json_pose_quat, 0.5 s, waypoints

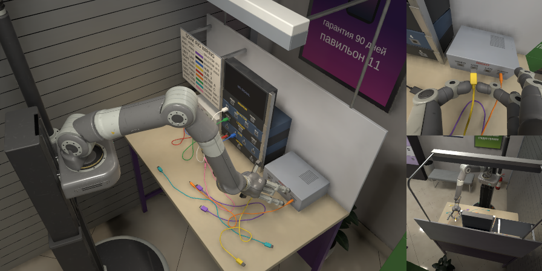R 739 -155 110, 73 23 -64, 37 -92 9, 8, tips 0 -18 158, 30 95 176, 0 13 160, -30 98 175. Camera 146 -994 1338, 25 68 -69, 94 -35 0
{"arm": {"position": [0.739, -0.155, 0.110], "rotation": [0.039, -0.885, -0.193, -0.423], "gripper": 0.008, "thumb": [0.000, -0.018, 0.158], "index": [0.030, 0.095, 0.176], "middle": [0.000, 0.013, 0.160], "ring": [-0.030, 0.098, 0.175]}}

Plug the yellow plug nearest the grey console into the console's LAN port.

{"arm": {"position": [0.769, -0.191, 0.050], "rotation": [-0.013, -0.916, -0.081, -0.393], "gripper": 0.000, "thumb": [0.000, -0.010, 0.154], "middle": [0.000, 0.003, 0.154], "ring": [-0.030, 0.095, 0.176]}}
